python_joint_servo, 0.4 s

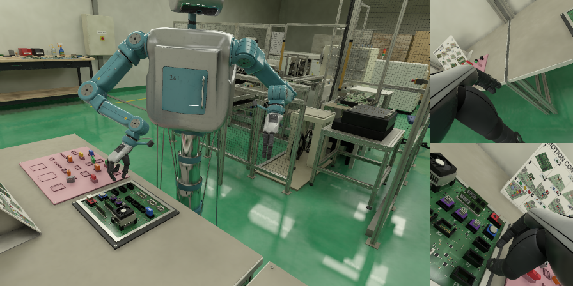R joints 35 37 -87 108 0 -90 113, 356 -194 64, 4 -2 -100, 85 -53 5, 13, tips 15 28 124, 15 66 125, 7 44 73. L joints -45 37 33 144 41 -67 14, 257 376 230, 0 0 -100, -100 0 0, 96, tips 15 12 123, 21 -106 124, 4 -106 125. Torso joints 505. Base. Camera 1206 347 622, -91 -16 -38, -20 98 6
right.servo_j([0.618, 0.652, -1.523, 1.883, -0.006, -1.569, 1.980])
right.gripper.move(0.013)
right.move_thumb(0.015, 0.028, 0.124)
right.move_index(0.015, 0.066, 0.125)
right.move_middle(0.007, 0.044, 0.073)
left.servo_j([-0.777, 0.647, 0.578, 2.507, 0.718, -1.172, 0.248])
left.gripper.move(0.096)
left.move_thumb(0.015, 0.012, 0.123)
left.move_index(0.021, -0.106, 0.124)
left.move_middle(0.004, -0.106, 0.125)
torso.move(0.505)
base.move(0.000, 0.000, 0.000)

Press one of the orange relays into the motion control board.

right.servo_j([0.526, 0.955, -1.571, 2.067, -0.098, -1.465, 2.067])
right.gripper.move(0.012)
right.move_middle(0.007, 0.044, 0.074)
left.servo_j([-0.776, 0.647, 0.576, 2.506, 0.716, -1.172, 0.248])
